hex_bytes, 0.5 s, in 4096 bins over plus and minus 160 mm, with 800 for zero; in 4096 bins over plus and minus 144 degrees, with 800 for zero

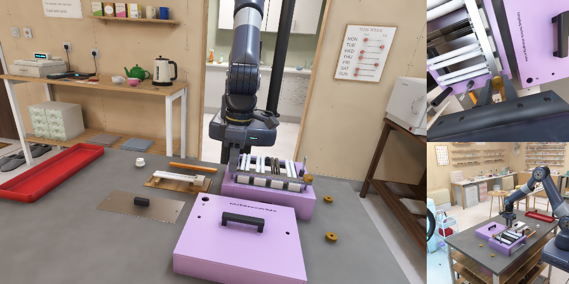R 73 304 568, 0 100 0, -21 0 -98, 25. Base. Camera 1290, 2 39 92, 100 -6 0

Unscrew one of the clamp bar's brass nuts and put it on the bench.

8017FB7FE7FD800497D49800800800
